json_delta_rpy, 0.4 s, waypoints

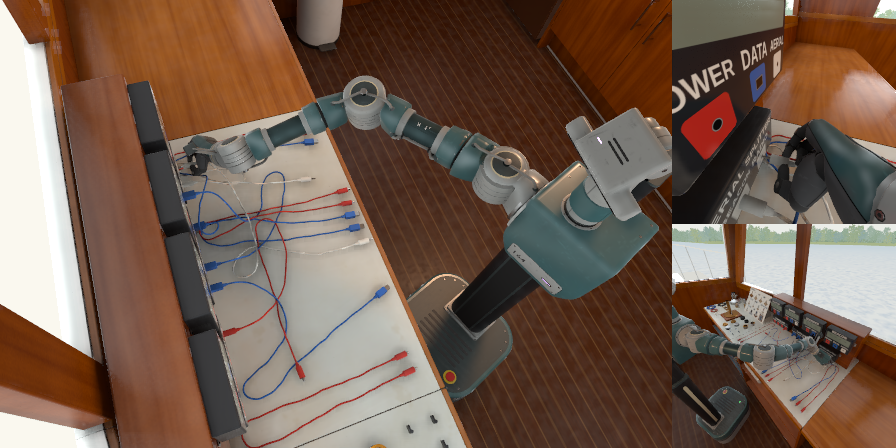R 501 -756 878, 49 -20 -85, -37 -93 1, 2, tips 16 34 106, 18 57 108, 7 45 63, -10 43 56, -22 42 51. Base. Camera 745 -9 1985, -35 -30 -89, -76 64 8

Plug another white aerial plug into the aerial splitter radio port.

{"arm": {"position": {"x": 2.8, "y": 0.2, "z": 0.0}, "rotation": {"roll": -0.2, "pitch": 0.0, "yaw": 0.5}, "grip": 0.00, "thumb": {"thumb_x": 2.0, "thumb_y": 9.1, "thumb_z": -5.1}, "index": {"index_x": 2.0, "index_y": -11.0, "index_z": -6.1}, "middle": {"middle_x": 0.0, "middle_y": -0.2, "middle_z": 0.6}, "ring": {"ring_x": -0.1, "ring_y": 0.3, "ring_z": -0.2}, "little": {"little_x": 0.7, "little_y": -0.8, "little_z": 0.7}}}
